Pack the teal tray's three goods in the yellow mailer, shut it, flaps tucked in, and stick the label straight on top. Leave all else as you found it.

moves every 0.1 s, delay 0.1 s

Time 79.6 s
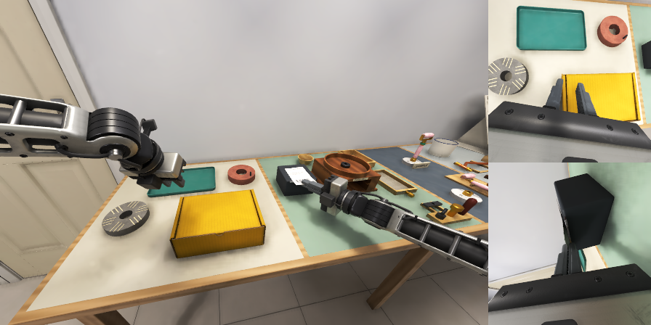C530 R552587366440513579508599490000e618564261 L453567339505584554600500492026e395501266

hold
hold
hold
hold
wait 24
R500498499
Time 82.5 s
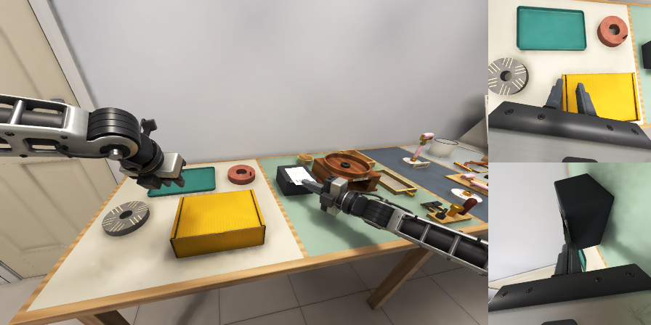C530 R552587366440513579508599490000e618564261 L453567339505584554600500492026e395501266

R500493498
R501485497
R501480496
R501472494
R501466491
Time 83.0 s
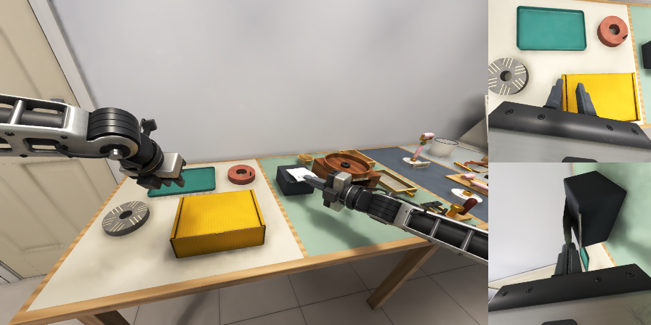C530 R552580365440514579508599489000e620559260 L453567338505584554600500492026e395501266

R495473482499500500500
R488488472498499501500
R479506464498499501500
R473521458498500501500
R465523458498500501500
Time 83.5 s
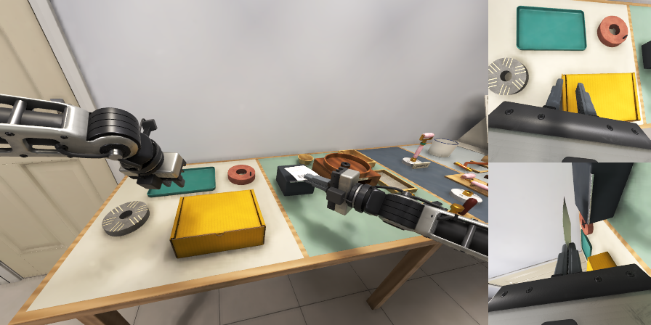C530 R545574351440516578508599486000e623554253 L453567338505584554600500492026e395501266

R458517462498499501500e482546483
R452506471498499501500e477544498
R449498480497499501500e473540513
R448492487497499501500
R448489489497499501500
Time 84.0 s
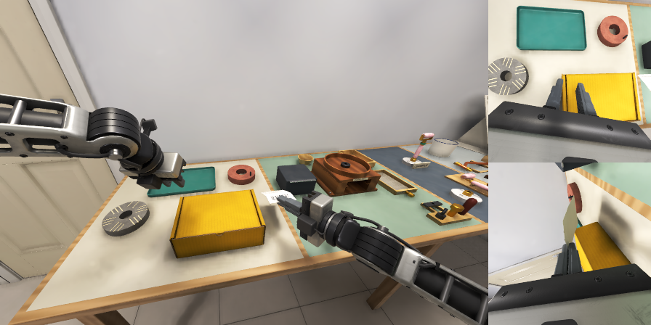C530 R521578335439518577506598482000e613578248 L453567338505584554600500492026e395501266

R448488490497499501500
R448488490
R448488490498499501500
R449488490497499501500
R457489491
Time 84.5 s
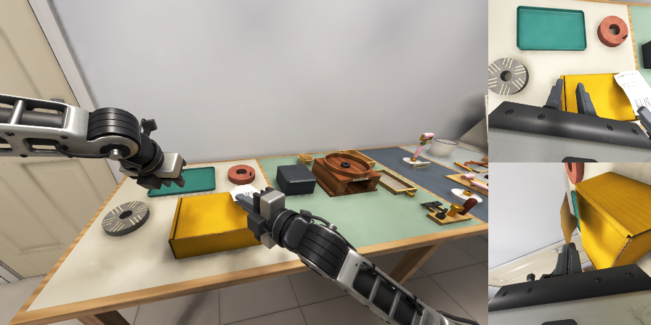C530 R492572330438520576504597478000e587597263 L453567338505584554600500492026e395501266

R467492493
R481496496499500500500
R493499499
R499500500
hold
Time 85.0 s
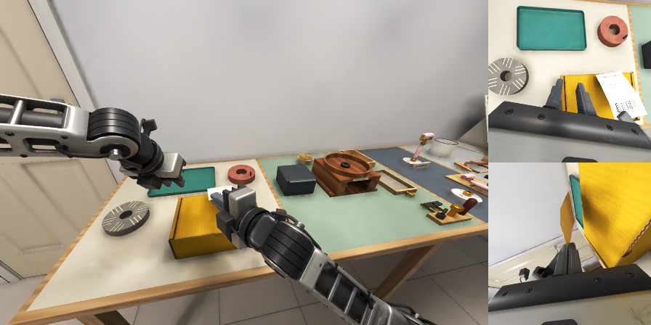C530 R480569327438521575504597476000e569601269 L453567338505584554600500492026e395501266

hold
R500505499497499500500 L507502503
R499512497493499499500 L516504506
R499519496491499499500e499503494 L526507508
R499522494491499499500 L532509510500499500500
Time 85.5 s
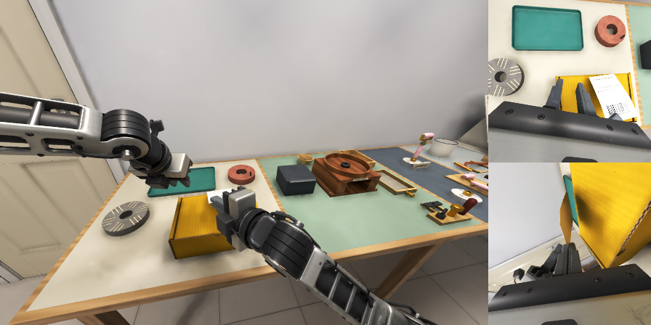C530 R480572326437527573505595470000e569601269 L457568340505584554600500492026e398501269

R500521494494499499500 L536510512
R500517495 L536511512
R500513496 L529514509e529504518
R501510497 L521517507e522505514
R501506498 L512521504
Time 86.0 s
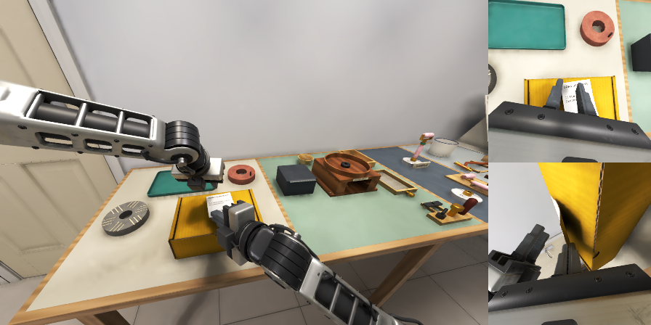C530 R480581324437532570506593463000e571603264 L475575346504584554600500493026e414502281

R500502499 L504524501500499500500
L500521500
L500514500
L500509500
L500506500
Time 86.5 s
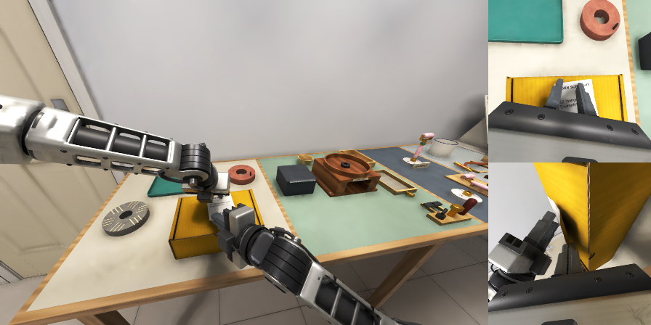C530 R480583323437532570507593463000e572603263 L477585346504584554600500494026e418508285

L499504500
hold
hold
R500497500500500500514
R501495500
R503495496500499500500
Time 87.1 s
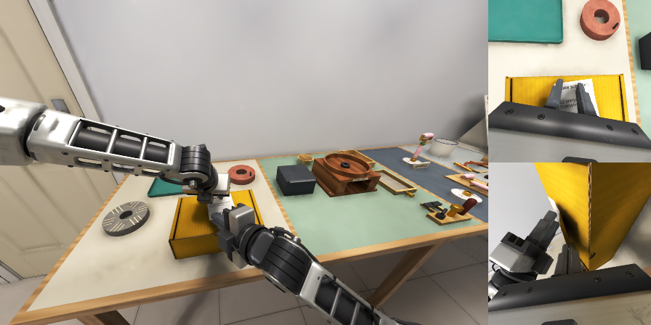C530 R480582323437532570507593463012e571603263 L477585346504584555600500494026e418508285

R507498492501497501500
R511500488502496502500
R514500485502495503500
R514503483502494503500
R513509483502494502500
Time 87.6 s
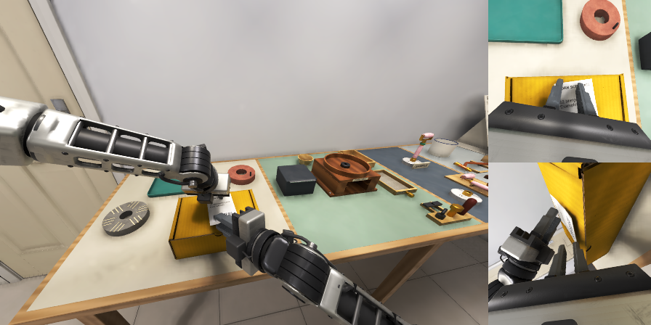C530 R484581318432529567506594466014e580601260 L477585346504584555600500494026e418508285

R510517486502495502500 L500504500
R507523490502496502500
R504522495
R501516501500499500500
R500510504
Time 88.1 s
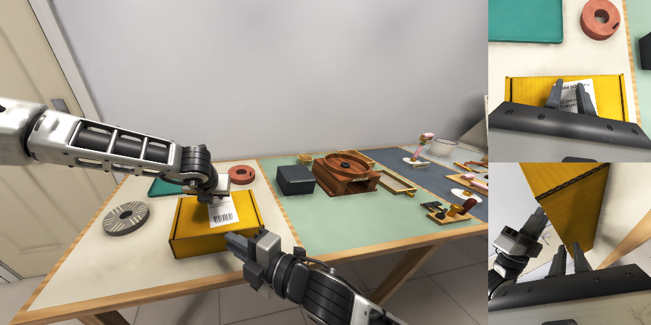C530 R489589311426524562505595470014e593597249 L477585347504584555600500494026e418508286

R499506505
hold
hold
hold
L500504498
L501504494
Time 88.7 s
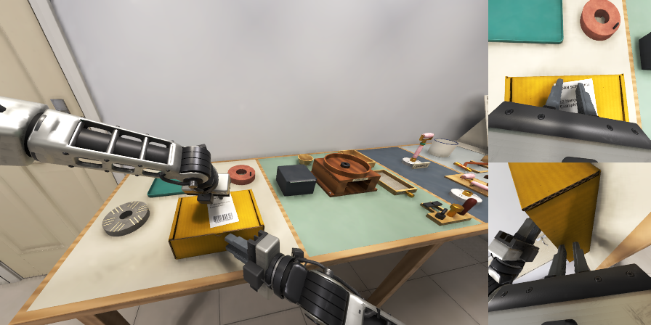C530 R489592313425524562506595469014e593597249 L477585347503584555600500494026e418508286

L502504487
L503504482
R500500501500500500500 L503503479
L504503479
L503503479
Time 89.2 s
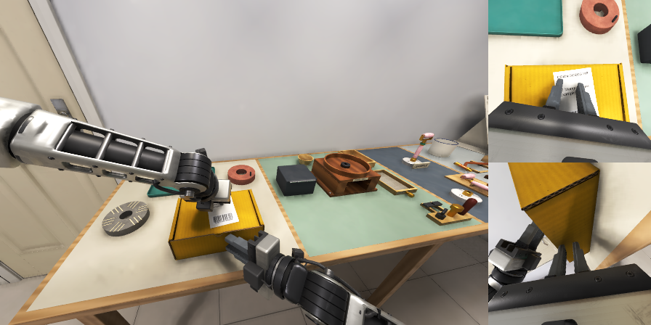C530 R489592312425524562506595469014e593597249 L478585340503583555600500493026e417507285

L503502479
L503502479
L504503480499500500500
L504503481
L504503480
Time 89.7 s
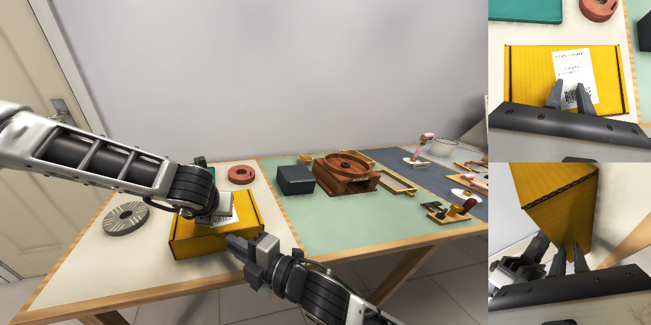C530 R489592313425524562506595469014e593597249 L480586330503583555600500493026e416506284

L503503481
L502504484
L502503490
L501503494
hold
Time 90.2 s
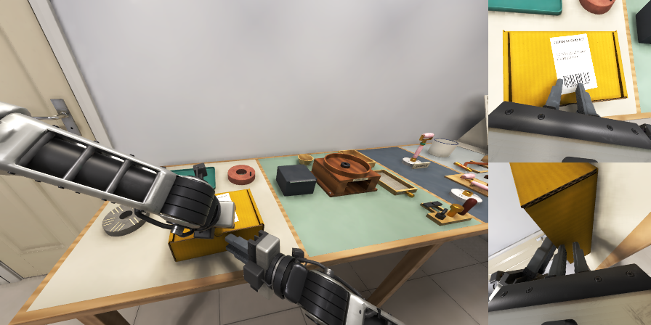C530 R489592313425524562506595469014e593597249 L481586323503583555600500493026e417505284

hold
hold
R505498500500498500500 L499496497499502500500
R512495498500497500500 L498487495499505500506
R520493497500496500500 L493478494500507499500
R525492497500496500526 L485476492500508499519
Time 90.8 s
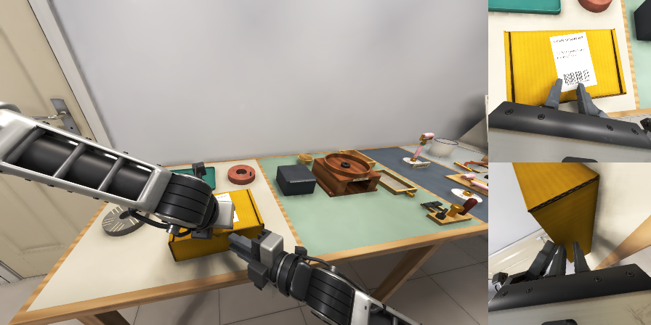C530 R491592313424524561506595470014e597594250 L481585322504584554600500491028e415504282

R532492498500493500500 L472477489500509500500e462489468
R537493499500491500537 L461478485499510500519e452493457
R541492499500491500500 L456479484499511500500e448501449
R541493500500491500514 L456480484500511500510e452508446
R534494500500492500500 L465484487500509500500
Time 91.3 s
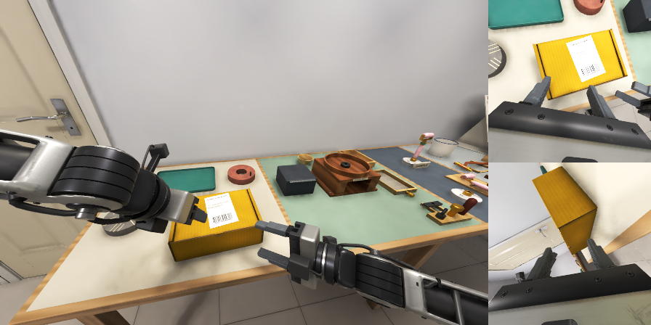C530 R510587311417525550510595470066e620566252 L464571315516584552596499472070e392500263

R525496500500495500500 L475488490500506500500
R514498500500497500500 L485494495500503501500
R505499500
L499500500
L500500500500500500500
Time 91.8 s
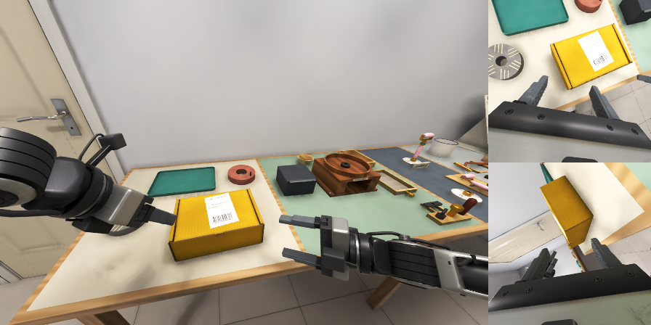C530 R521585311412525542513595471080e626545251 L453566311521584551593500463080e380505247

hold
L501500501500500500495
L505502508500497500500
L510505516500494500491
L517509525499491500500
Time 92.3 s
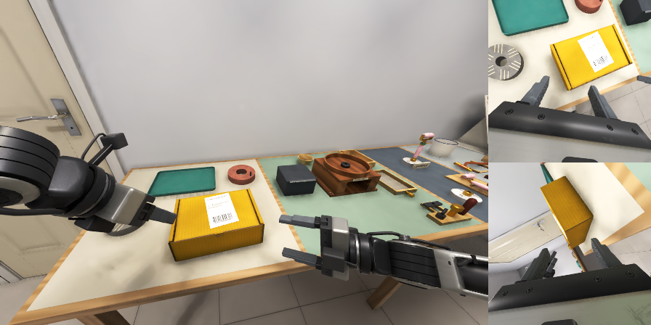C530 R521585311413525542513595471080e626545251 L453566312520584551593500464075e381504249

L523512532499488500492
L526513536500486500500e542490545
L526512537500486500491
L526512537500486500500
L526513536500486500492
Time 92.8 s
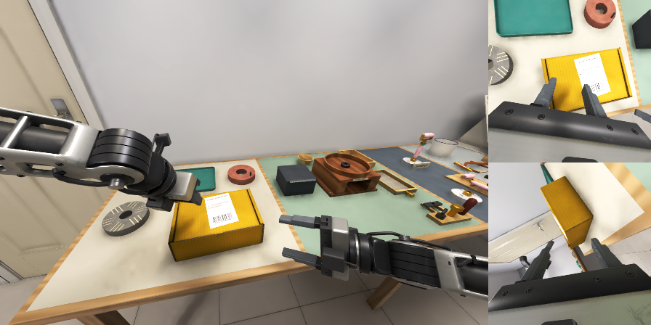C530 R521585311413525542513595471080e625545251 L465572329508584553599500486050e400500270

L525512535500486500500
L523512534500486500500
L517514526501490500500
L511517515501495500500e521510512
L504518507e511508507
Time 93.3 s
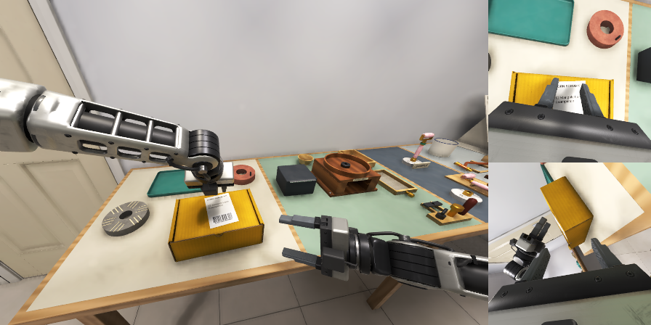C530 R521585311413525542513595471080e625545251 L478579346495585553600500510042e422506286

L501517502
L500513500
L500508500
hold
L500508499
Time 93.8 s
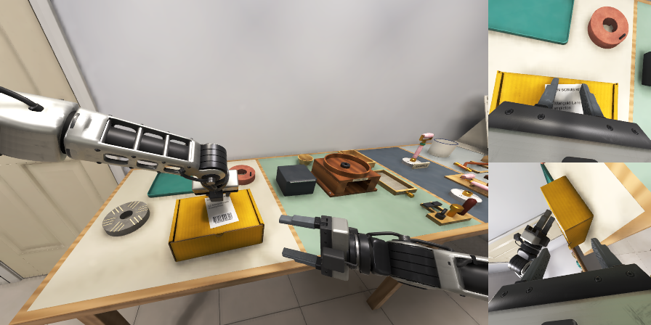C530 R521585311413525542513595471080e625546252 L479585349494584554599500511042e425509288

hold
hold
L500501498
L500494496
L498484492
L495476488500501500506
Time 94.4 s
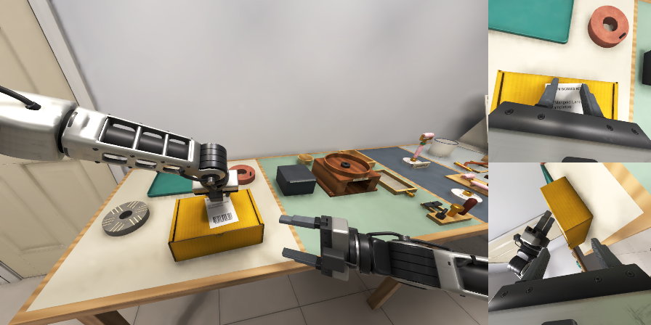C530 R521585311413525542513595471080e625545251 L479585347494584553599500511042e425508287

L489480483500505500500
L484486477500510500511
L478488471500513500500
L474487466500514500509e457490469
L472487464500515500500e455492463
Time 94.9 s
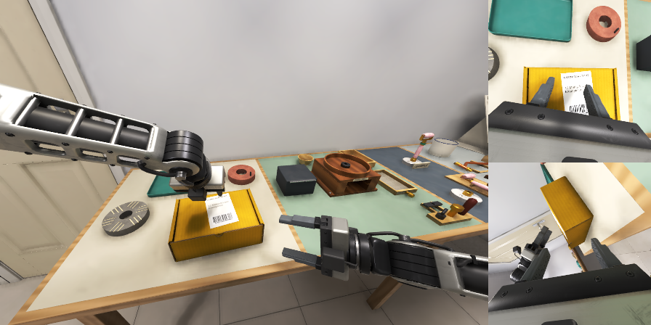C530 R521585311413525542513595471080e625545251 L472575337501584554600500498057e411501279

L472487463500515500509e455497459
L472487462500515500500e455503455
L472488464499514500505e458509452
L476490470499512500500e467512457
L483493477500509500500
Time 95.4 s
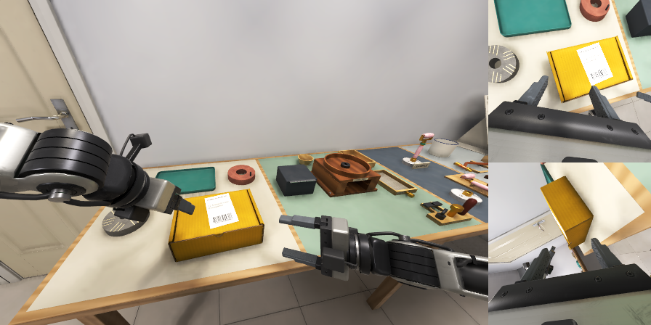C530 R521585311413525542513595471080e625545251 L457568317516584552596500471080e387501256

L491496488500505500500
hold
hold
hold
hold
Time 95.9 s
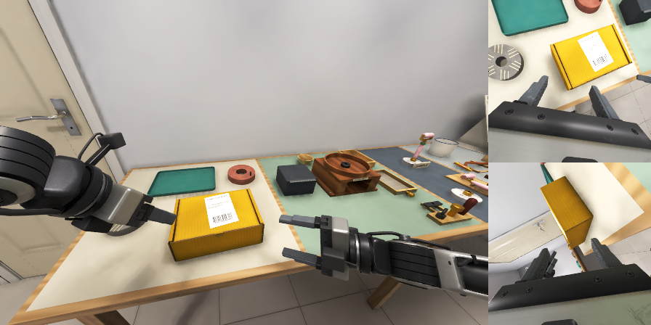C530 R521585311413525542513595471080e625545251 L452565311521584551593499463080e380505247

hold
hold
hold
hold
hold
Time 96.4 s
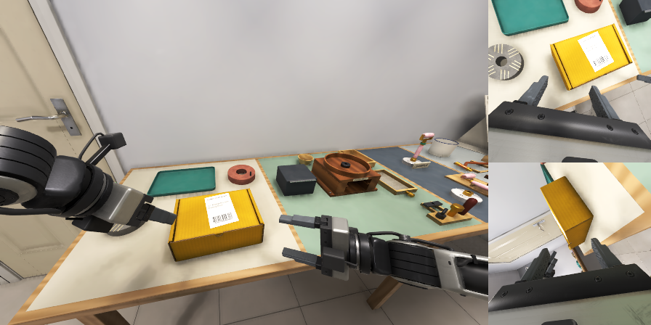C530 R521585311413525542513595471080e625545251 L452565311521584551593499463080e380505247

hold
hold
hold
hold
hold
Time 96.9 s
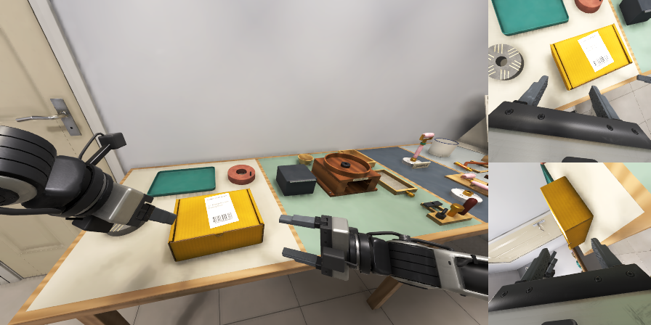C530 R521585311413525542513595471080e625545251 L452565311521584551593499463080e380505247

done
